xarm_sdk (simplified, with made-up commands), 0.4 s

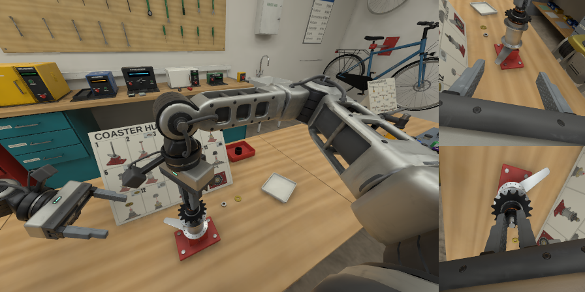R 337 -76 179, 0 0 -100, 89 45 0, 16. L 414 98 141, -37 -85 -37, -92 40 0, 79. Base. Camera 119 -40 474, 74 -38 -56, -45 -89 0
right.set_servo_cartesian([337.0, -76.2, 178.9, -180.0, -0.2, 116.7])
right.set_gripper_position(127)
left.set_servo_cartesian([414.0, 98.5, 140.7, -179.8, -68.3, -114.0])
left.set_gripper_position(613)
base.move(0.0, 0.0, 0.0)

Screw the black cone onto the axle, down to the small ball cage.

right.set_servo_cartesian([337.7, -77.4, 178.8, -179.9, 0.0, 61.7])
right.set_gripper_position(73)
left.set_servo_cartesian([414.0, 98.0, 140.8, -179.6, -68.2, -114.0])
base.move(-0.2, -0.1, 0.0)
